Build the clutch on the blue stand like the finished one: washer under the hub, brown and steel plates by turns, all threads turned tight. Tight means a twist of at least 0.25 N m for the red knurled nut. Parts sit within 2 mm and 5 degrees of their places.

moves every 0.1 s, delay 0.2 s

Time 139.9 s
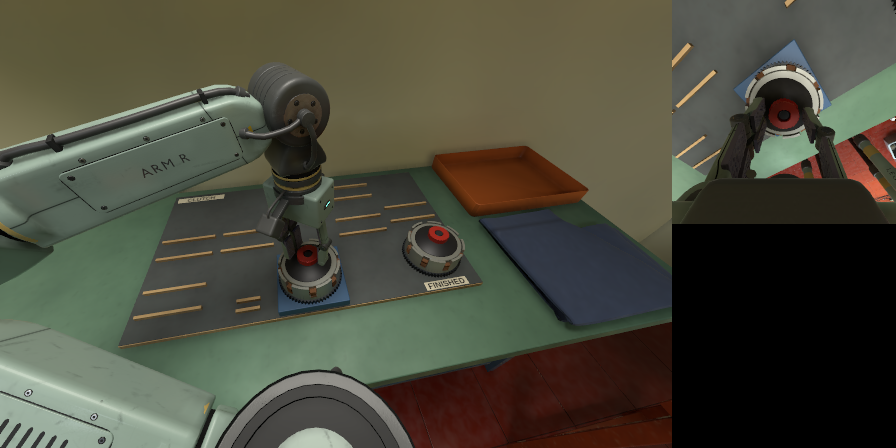C546 R488586320500600500594500466048e417540266

R500500500500446500500e499502501
R500500500500446500500e500499499
R500500500500446500500e501497498
R500500500500447500500e500500500
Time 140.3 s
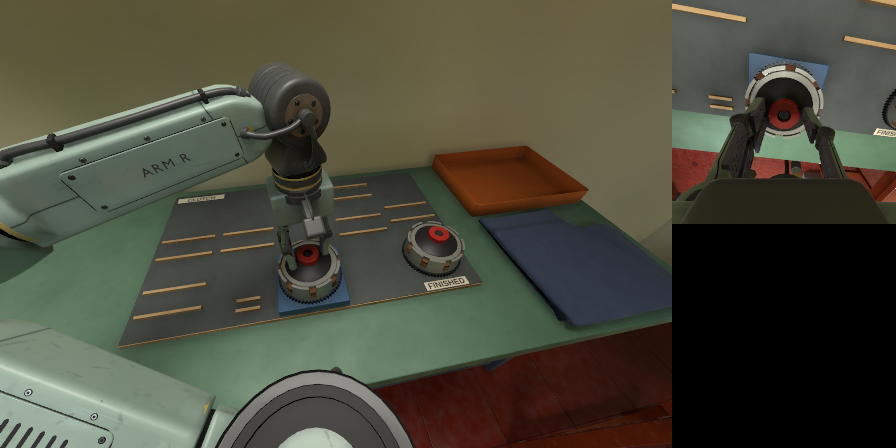C546 R488586320500600500591500541048e417540266

R500500500500447500500e499502501
R500500500500450500500e500498498
R500500500500468500500
R500500500500488500500
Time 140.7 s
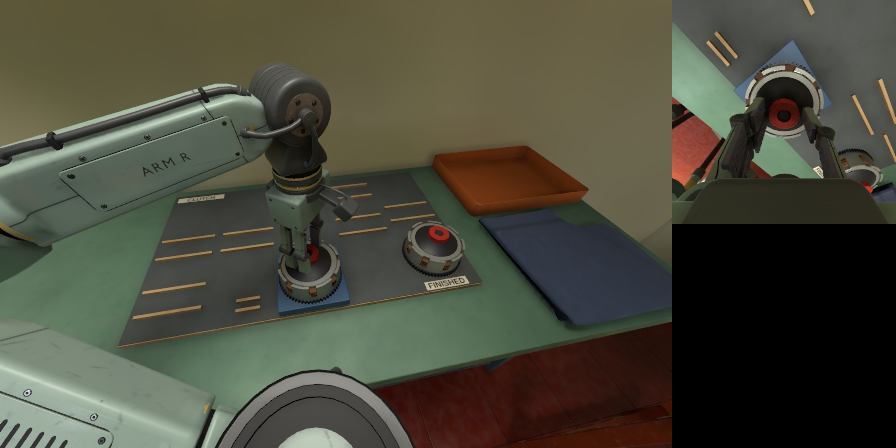C546 R488586320500600500536500593048e417539265

hold
R500500500500500499482
hold
hold
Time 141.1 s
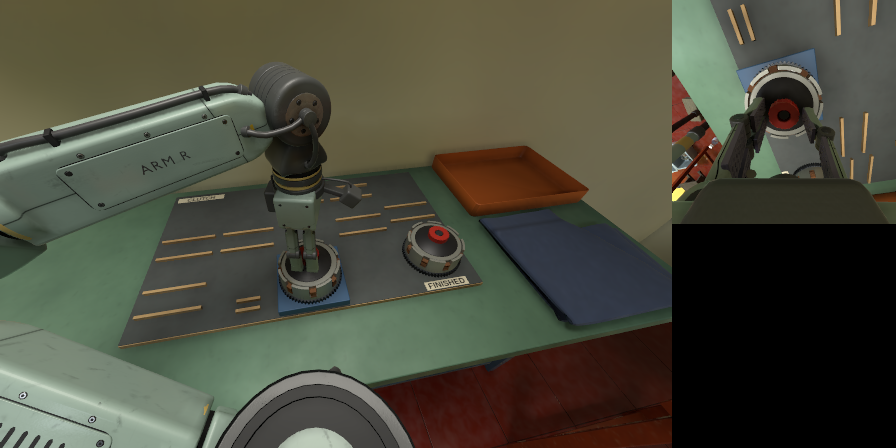C546 R488586320500600500508500600048e418538264

hold
hold
hold
hold
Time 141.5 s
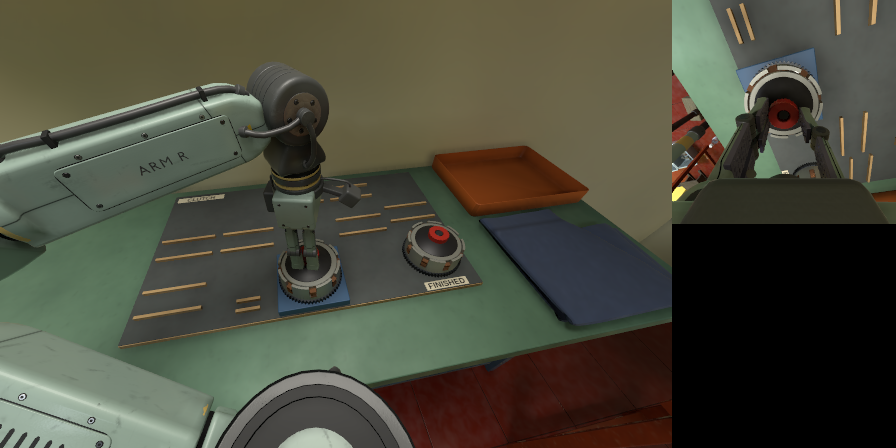C546 R488586320500600500508500600038e418538264

hold
hold
hold
R500500500500523500500
R500500500500546500500
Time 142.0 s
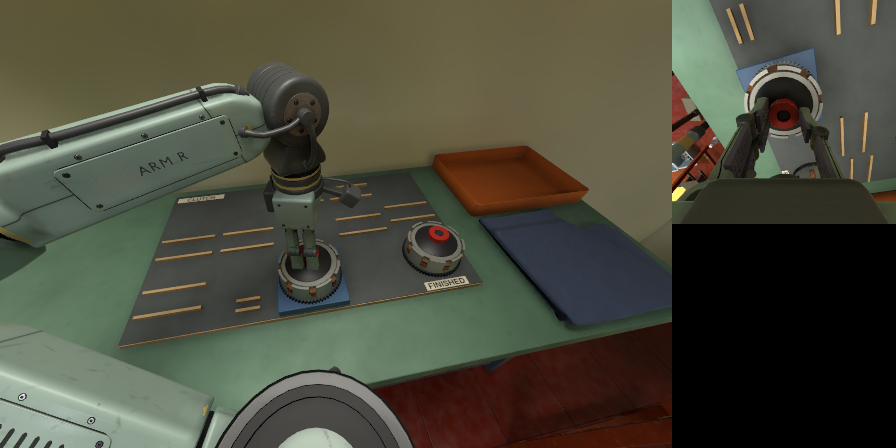C546 R488586320500600500508500600038e418538264

R500500500500557500500e494530522
R500500500500557500500e497517513
R500500500500556500500e499504503
R500500500500557500500e500500500
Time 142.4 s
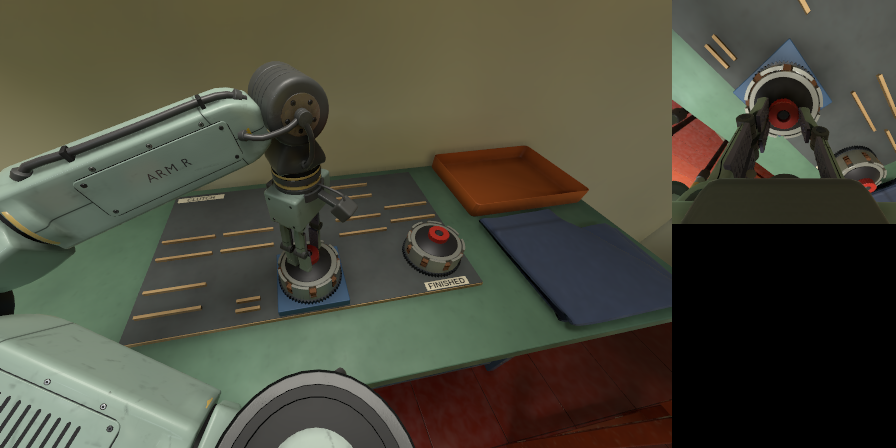C546 R488586320500600500558500581038e415547271

R499500500500557500500e501497498
R499500500500557500500e500499499
R499500500501558500500e500501500
R499500500500558500500e500500500
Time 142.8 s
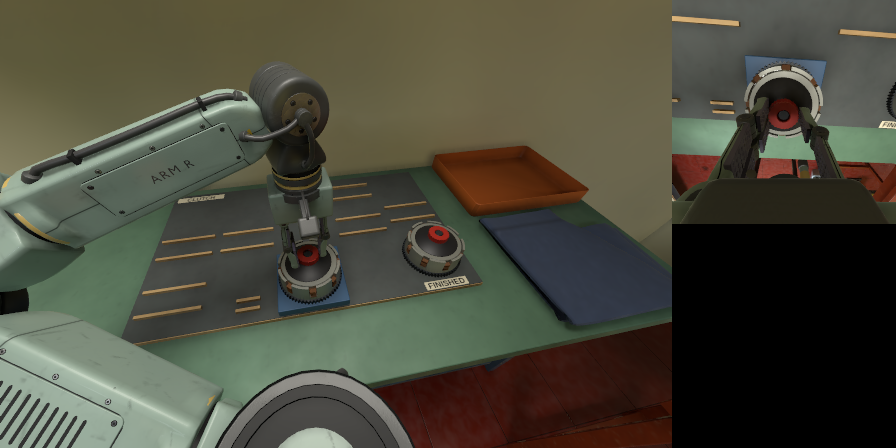C546 R488586320500600499599500514038e415548271

R499500500500557500500e500499499
R499500500500558500500e499503501
R499500500500557500500e500501500
R499500500500558500500e500499499
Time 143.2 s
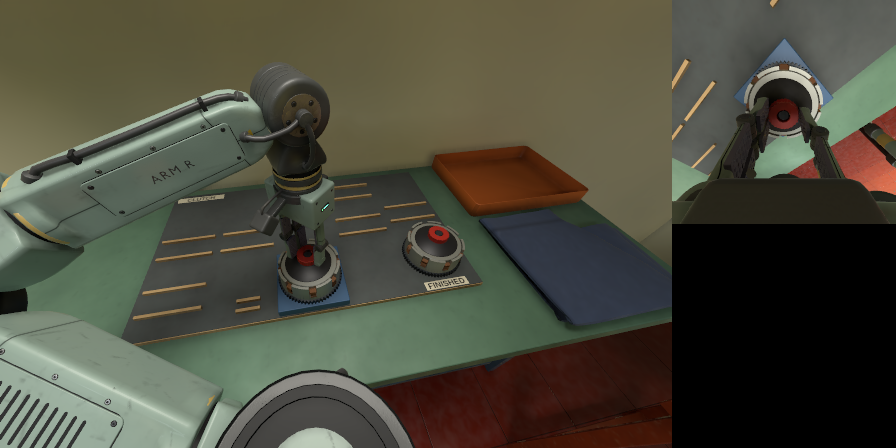C546 R488586320500600500577500436038e415548271

R499500501500556500500e500498498
R499500501500557500500e500499499
R499500501500557500500e499502501
R499500501500558500500e499504502
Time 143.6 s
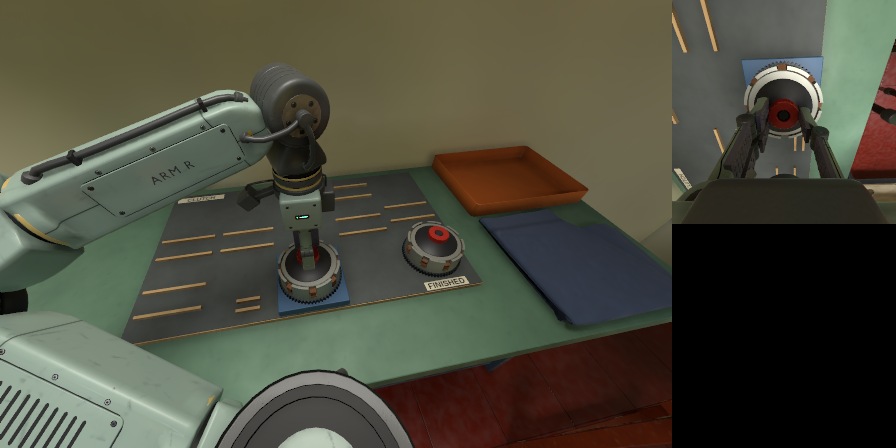C546 R488586319500600500504500400038e415548272

R499500501500557500500e500500500
R500499501500556500500e500496497
R500499501500556500500e500496497
R500499501500556500500e499501500
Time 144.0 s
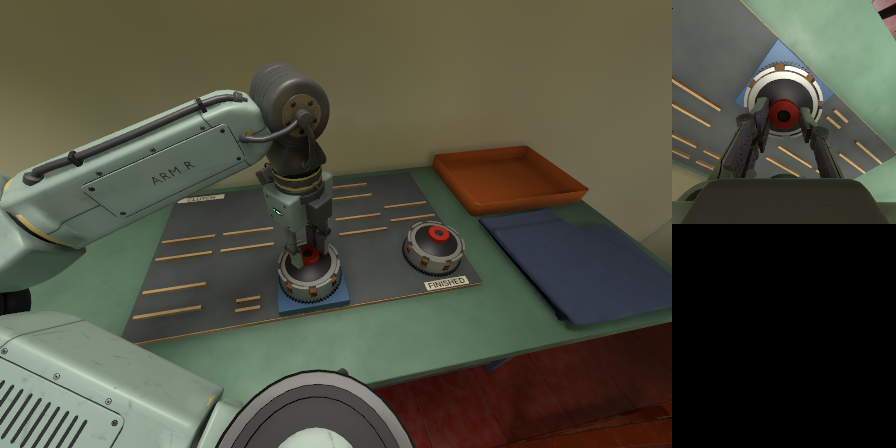C546 R488586319500600500428500430038e415549272

R500499501500557500500e499503502
R500499501500557500500e500501502
R500499500500558500500e499509507
R500499500500553500500e498521515
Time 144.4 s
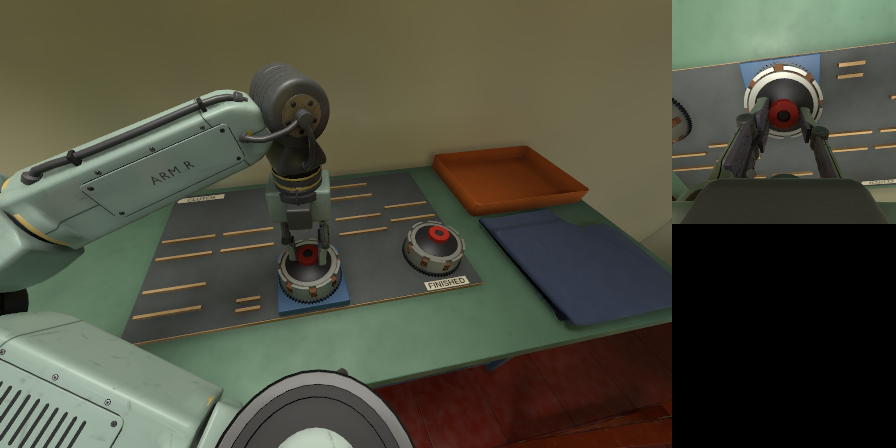C546 R488586319500600500400500504038e415549272

R500499500500534500500
R500499500500514500500
hold
hold
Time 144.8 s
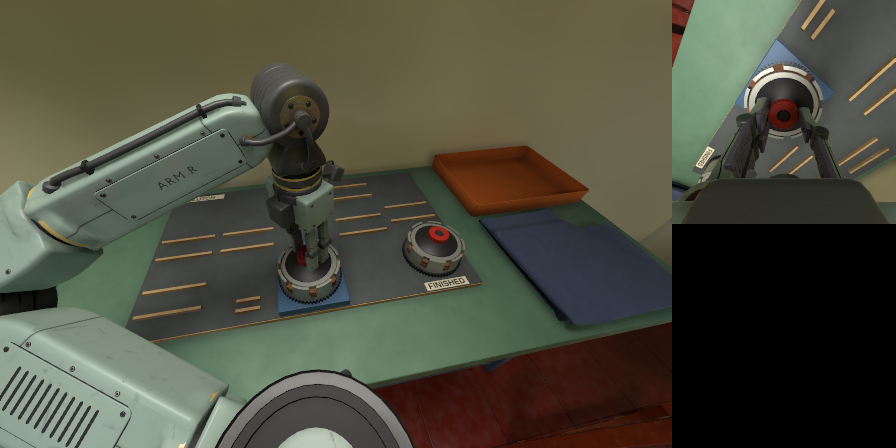C546 R488587319500600500427500568038e415555276

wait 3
R500498500
hold
hold
R500499500500500500510
R500499500500496500509
R500499499500478500500e501485489
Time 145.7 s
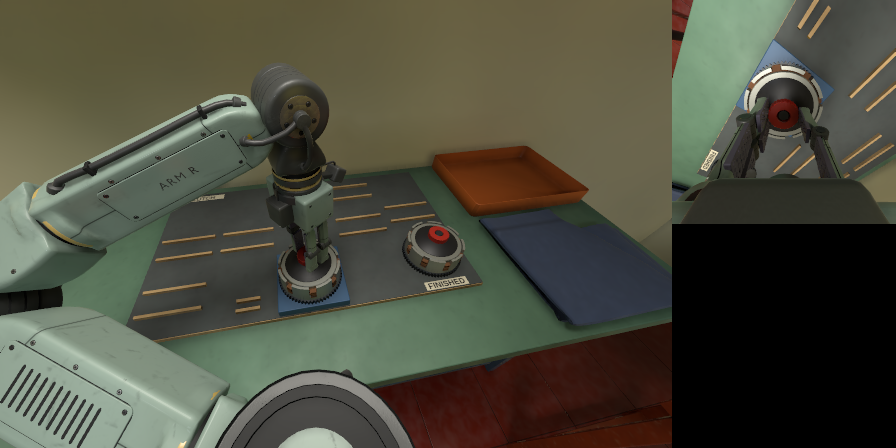C546 R488587320500600500428500570038e415555276

R500500499500458500500e502473480
R500500500500448500500e504467477
R500500500500447500500e506467477
R500500500500447500500e505477483
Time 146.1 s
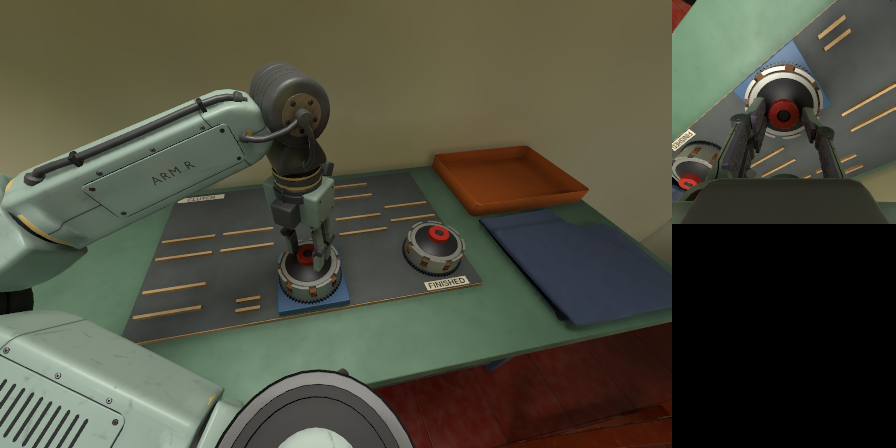C546 R488586319500600500407500535047e415550272

R500500500500446500500e503489491
R500500500500445500500e501496496
R500500500500446500500e499500499
R500500500501447500500e499501500
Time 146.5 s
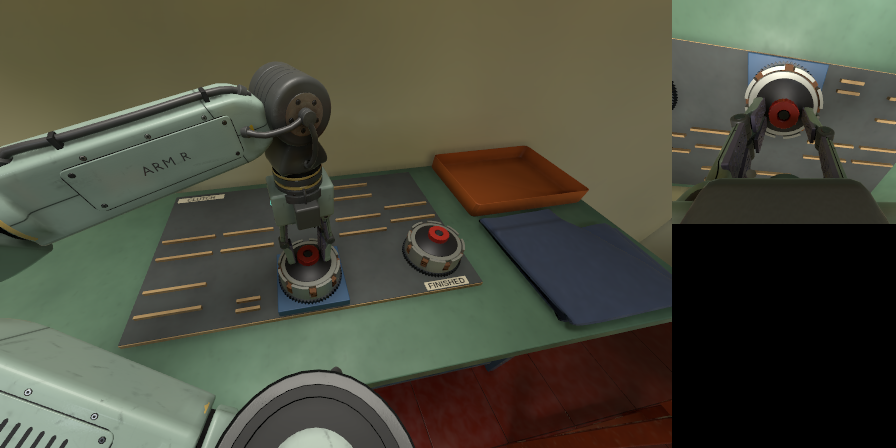C546 R488586320500600500409499459047e417539266

R500500500500446500500e500499499
R500500500500445500500e500501501
R500500500500446500500e499503502
R500500500500446500500e499503502
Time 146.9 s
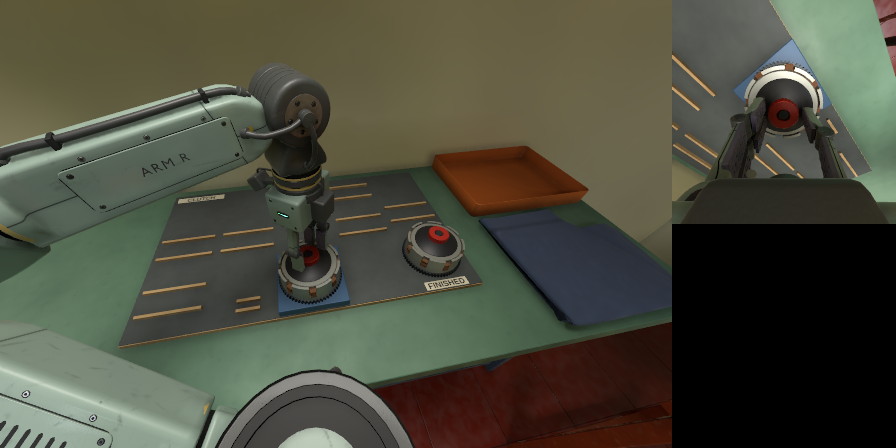C546 R488586319500600500464500407047e417539265

R500500500500447500500e500502502
R500500500500445500500e501499499
R500500500500446500500e501497498
R500500500500446500500e500499500
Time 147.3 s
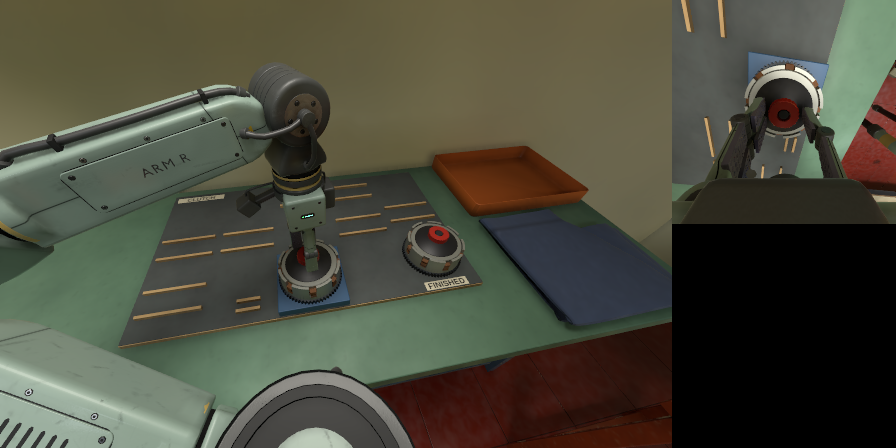C546 R488586319500600500541500409047e417540266

R500500500500446500500e500501501
R500500500500446500500e500499499
R500500500500446500500e501498498
R500500500500446500500e500500500
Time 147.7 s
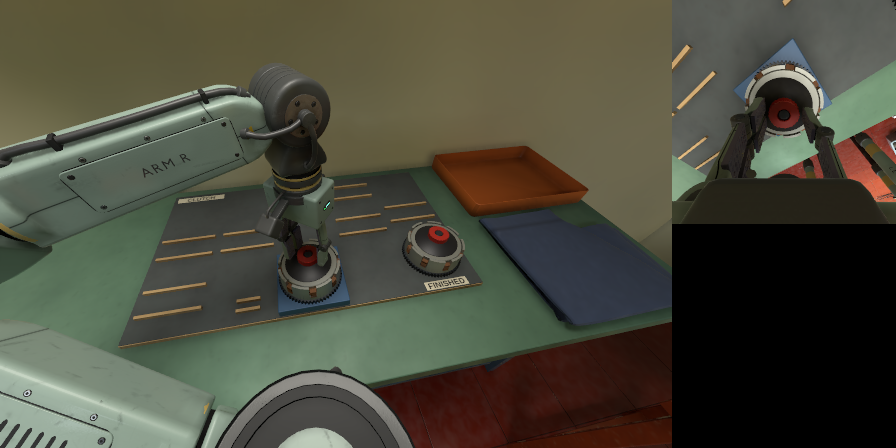C546 R488586319500600500593500464047e417539265

R500500500500446500500e500501501
R500500500500446500500e499504503
R500500500500446500500e499502501
R500500500500445500500e500500500
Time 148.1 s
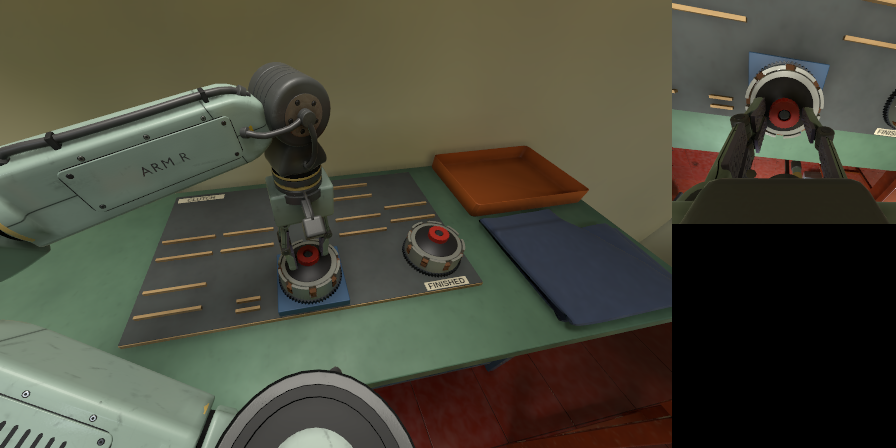C546 R488586319500600500591500541047e417539265

R500500500500446500500e500500500
R500500500500447500500e502495497
R500500500500450500500e501495496
R500500500500467500500
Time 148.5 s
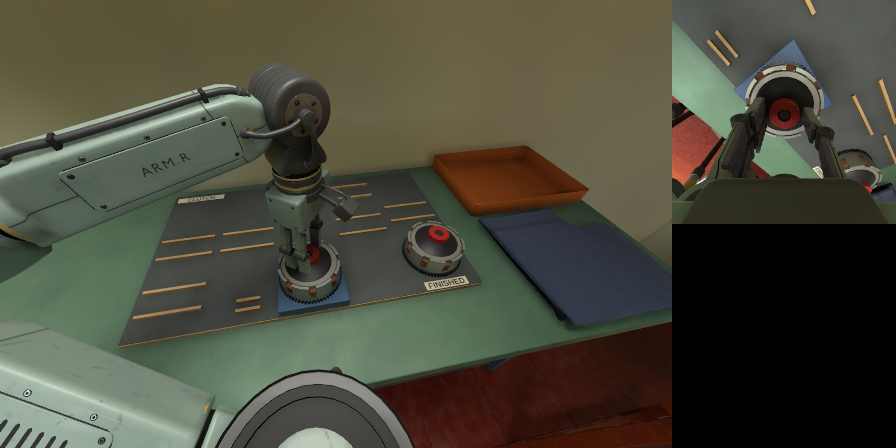C546 R488586319500600500536500593047e417540265

R500500500500488500500
hold
R500500500500500500483
hold
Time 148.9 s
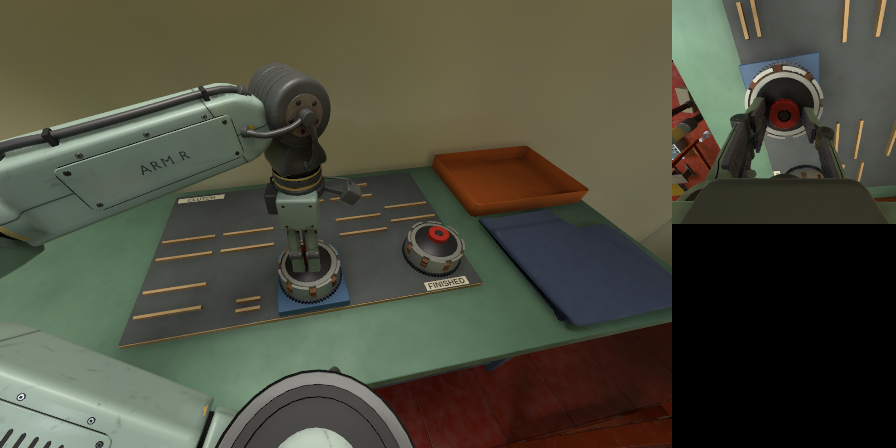C546 R488586319500600500497500600047e418537264

hold
hold
hold
hold
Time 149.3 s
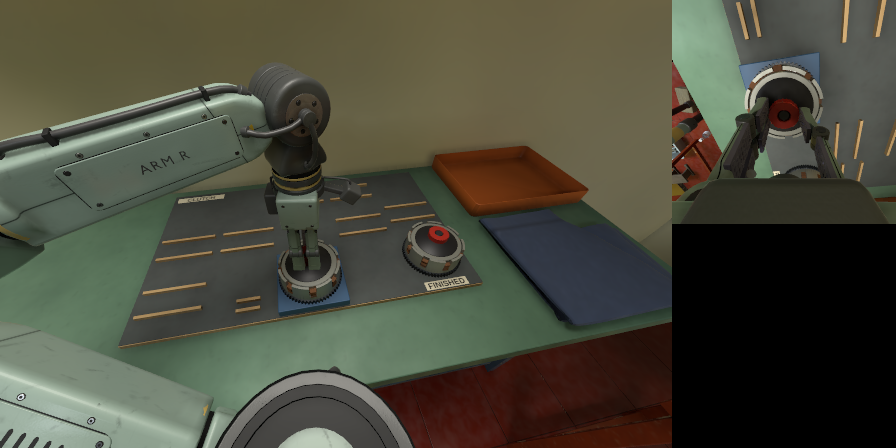C546 R488586320500600500497500600038e418537264

hold
hold
hold
hold
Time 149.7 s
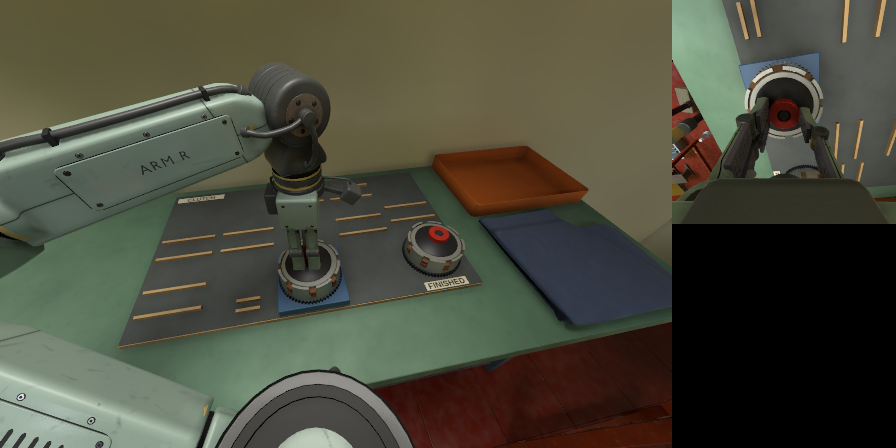C546 R488586320500600500497500600038e418537264

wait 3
R500501500
hold
hold
R500501500500522500500
R500501500500544500500
R500501500500554500500e492533522
R500501500500555500500e496520513
R500501499500554500500e499505503
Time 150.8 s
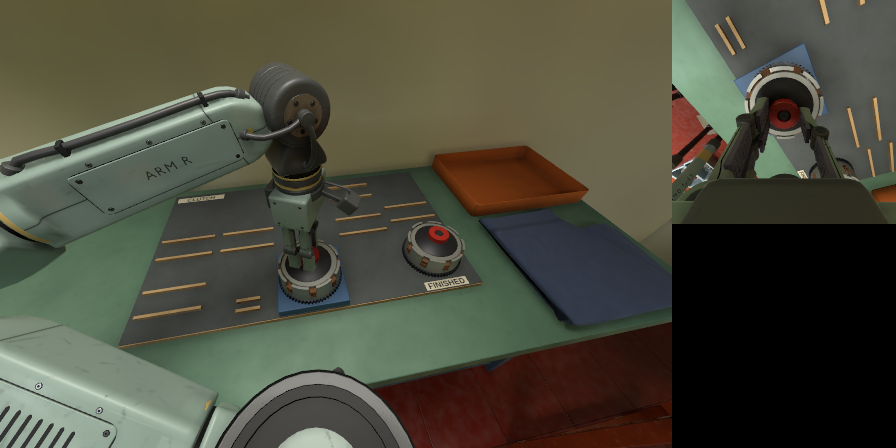C546 R488586320500600500536500593038e416543268

R500501499500554500500e500499498
R500501499500554500500e500501500
R500501499499555500500e500502502
R500501499499554500500e499503502
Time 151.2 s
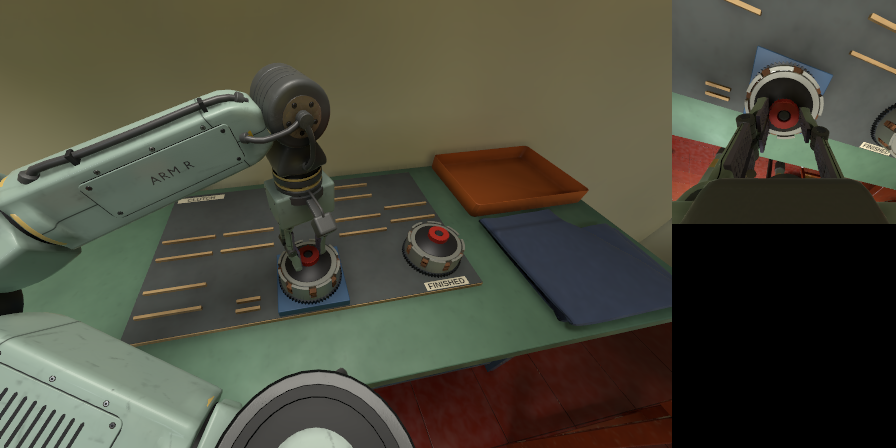C546 R488586320500600500592500540038e415548271

R500501499500555500500e499505502
R500501499500555500500e499503501
R500501499499554500500e500499499
R500500499499555500500e500497498
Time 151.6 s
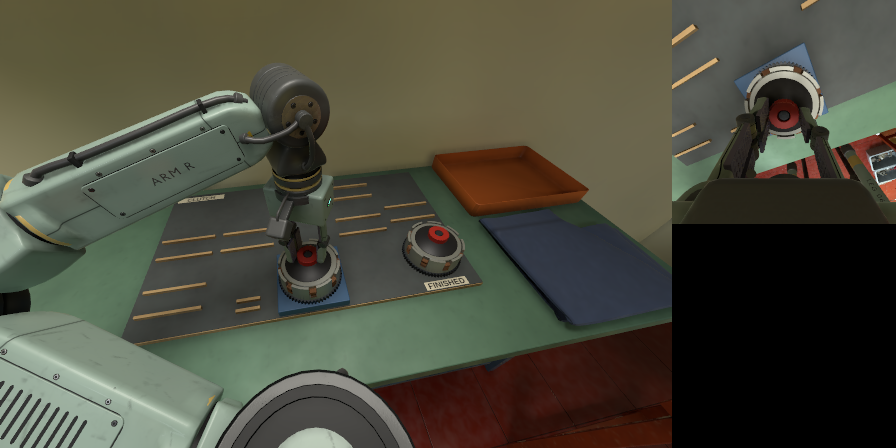C546 R488587320500600500593500464038e415549272

R500500499500556500500e500501500
R500500499500555500500e500502501
R499500499500554500500e500499498
R499500499500554500500e501497498
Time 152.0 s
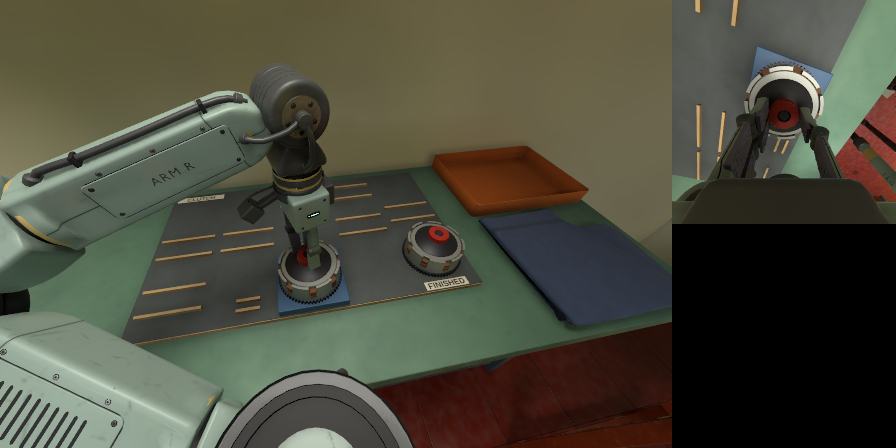C546 R488587320500600500539500408038e415549272

R499500500500555501500e500500501
R500500500500555501500e500501502
R500500500500555500500e500498499
R500500500500554500500e500497498
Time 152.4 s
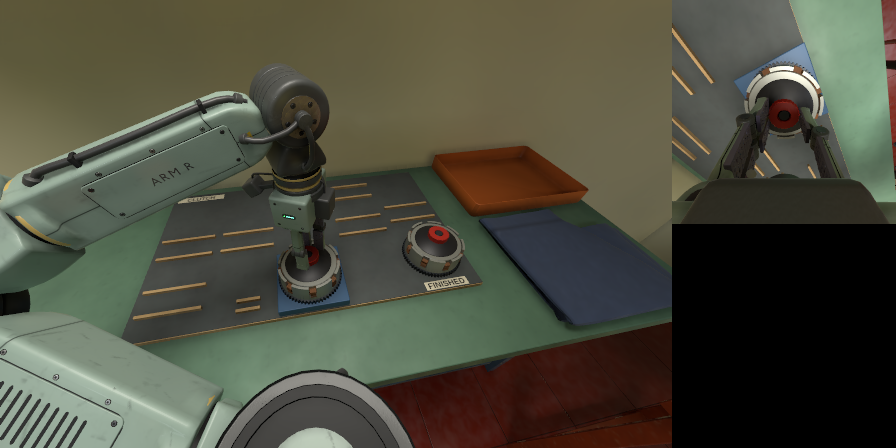C546 R488587320500600500463500407038e415549272

R499500500500554500500e500501500
R499500500500554500500e500502501
R500500500500554500500e500499499
R500500500500554500500e501496498
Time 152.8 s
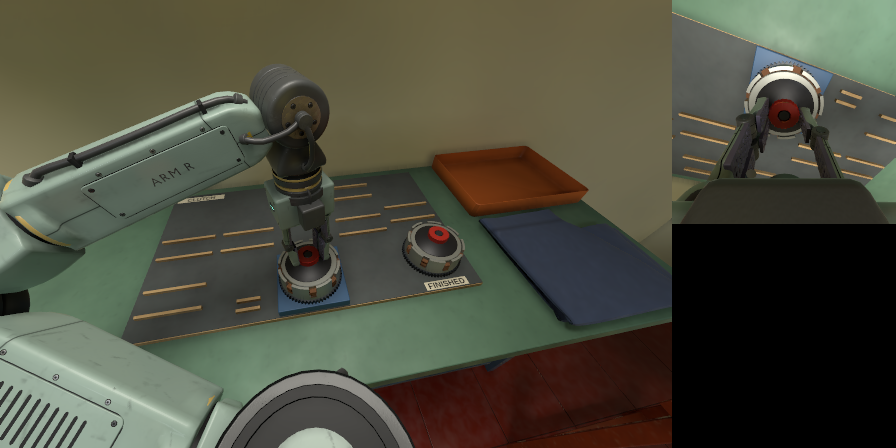C546 R488587319500600500408500461038e415549272

R500500500500555500500e500504503
R500500500500554500500e498519513
R500500500500550500500e499512509
R500500500500532500500e500501501
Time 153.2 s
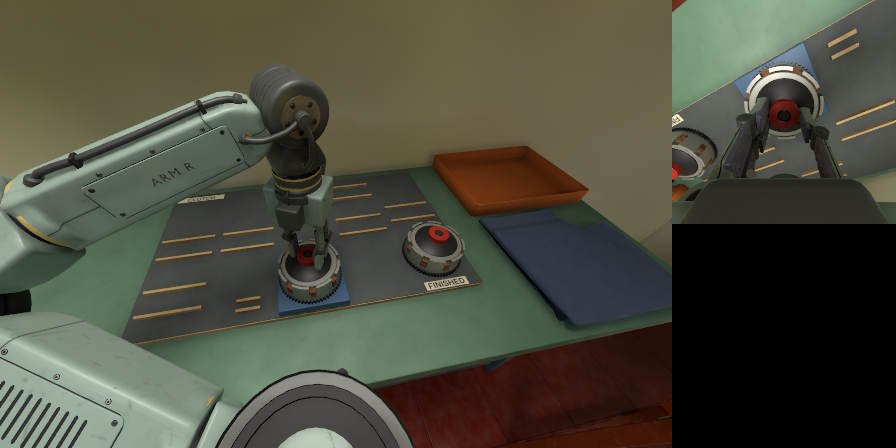C546 R488587319500600500407500537038e415549272

R500500500500512500500
hold
hold
R500500500500500500510
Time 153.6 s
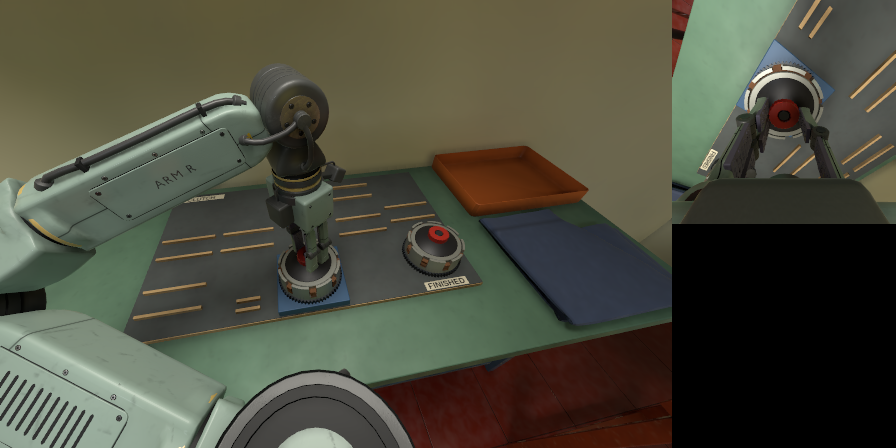C546 R488587319500600500428500569038e415552274

R500501500500497500509
R500501500500478500500e502485490
R500500500500458500500
R500499500500449500500e506468478
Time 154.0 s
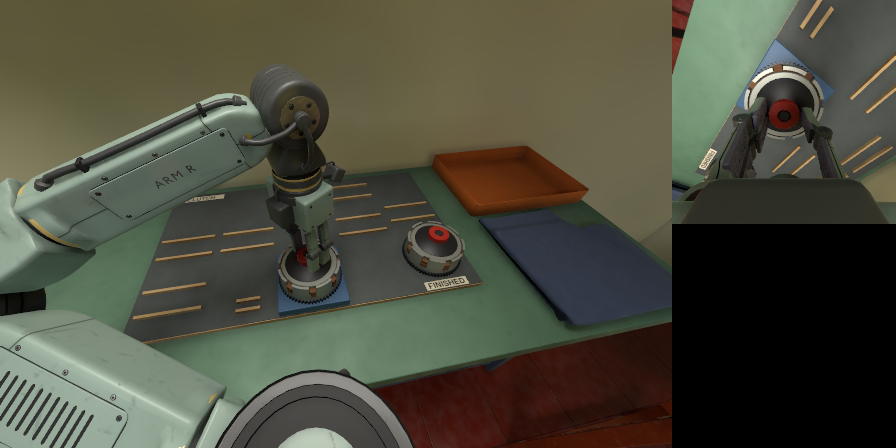C546 R488587319500600500424500566047e415552274

R500500500500446500500e506475483
R500500500500445500500e504486490
R500500500500445500500e501496497
R500500500500446500500e500500500
